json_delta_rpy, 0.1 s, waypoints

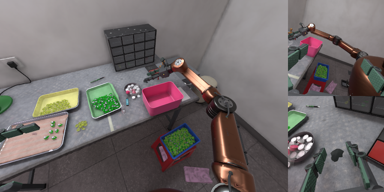R 932 -339 802, 54 62 -57, 75 -66 0, 58. L 507 206 1076, -1 -100 -7, -99 0 13, 138. Camera 328 -31 1370, 58 -26 -77, -41 -91 0

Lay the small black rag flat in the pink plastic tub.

{"right": {"position": {"x": 0.1, "y": 0.3, "z": -1.7}, "rotation": {"roll": -0.1, "pitch": 0.0, "yaw": -0.2}, "grip": 0.14}, "left": {"position": {"x": -0.3, "y": -0.4, "z": -0.1}}}
